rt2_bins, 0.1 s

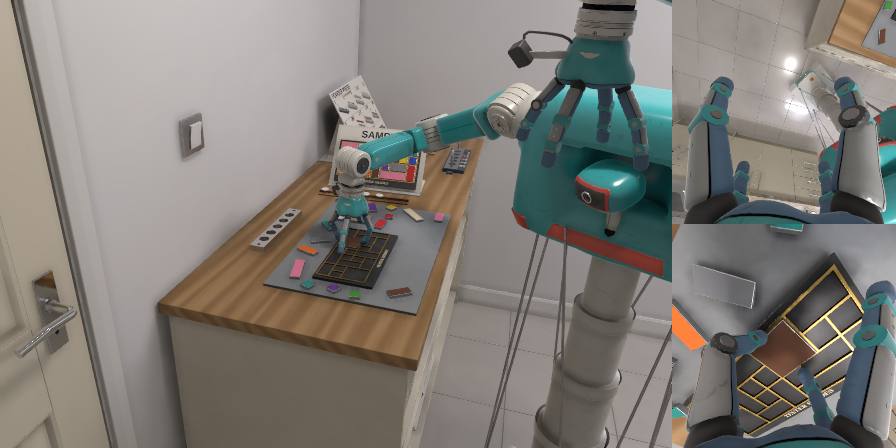R 210 -588 38, -1 0 -100, -49 87 0, 52, tips 0 -33 123, 95 0 110, 0 32 123, -94 0 111. L 480 58 501, 0 0 -100, 0 -100 0, 126, tips 0 73 123, 73 0 123, 0 -73 123, -73 0 123. Base. Camera 1136 318 695, -62 -65 -43, -73 69 2

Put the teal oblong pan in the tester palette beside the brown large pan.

0 128 128 131 128 128 128 146 128 128 128 128 128 128 128 128 128 128 128 128 128 128 128 128 128 128 0 128 128 128 128 128 128 128 128 128 128 128 128 128 128 128
